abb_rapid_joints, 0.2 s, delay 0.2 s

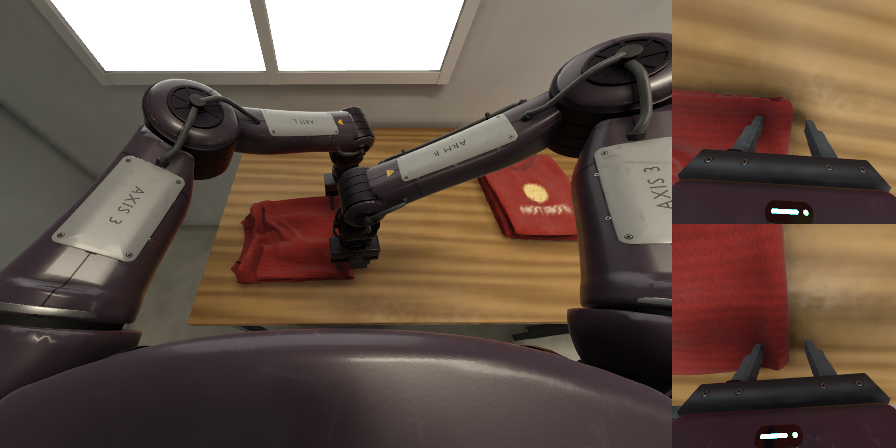R joints 105 15 -122 116 -58 1 3, 356 -42 29, 0 0 -100, 8 -100 0, 60. L joints 97 -6 -123 59 -63 22 -17, 556 -25 29, 1 0 -100, 8 -100 0, 60. Torso joints 695. Base. Head 0 57. Camera 126 -1 592, 54 0 -84, 0 -100 0
T_ROB_R: MoveAbsJ [105.2,14.8,-122.3,116.0,-58.5,1.2,2.5], vmax, fine, tool0;
T_ROB_R: g_MoveTo 59.9;
T_ROB_L: MoveAbsJ [96.6,-6.2,-123.2,58.6,-63.3,22.1,-17.0], vmax, fine, tool0;
T_ROB_L: g_MoveTo 60.4;
Set_torso [695.4];
Set_base [0.0,0.0,0.0];
Set_head [0.0,57.4];

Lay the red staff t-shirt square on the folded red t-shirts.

T_ROB_R: MoveAbsJ [104.5,14.5,-122.7,115.5,-58.2,0.6,2.3], vmax, fine, tool0;
T_ROB_L: MoveAbsJ [96.1,-6.3,-123.4,58.2,-63.0,21.9,-17.1], vmax, fine, tool0;
